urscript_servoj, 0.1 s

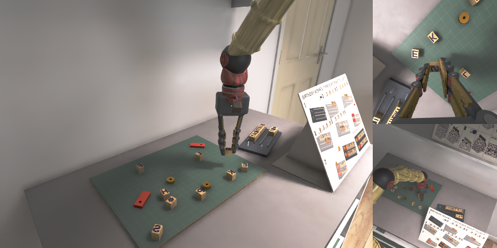R joints 22 28 30 82 0 39 28, 610 -228 83, 0 0 -100, 77 64 0, 23. Torso joints 244. Base. Camera 307 345 445, 59 -70 -40, -77 -64 -1
servoj([0.3773, 0.4962, 0.5229, 1.4245, 0.0023, 0.6880, 0.4938])
rq_move(210)
set_torso([0.244])
set_base([0.000, 0.000, 0.0000])

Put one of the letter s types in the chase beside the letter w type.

servoj([0.4743, 0.5401, 0.5004, 1.3703, 0.0022, 0.7217, 0.5277])
rq_move(217)
set_base([0.000, 0.000, 0.0004])
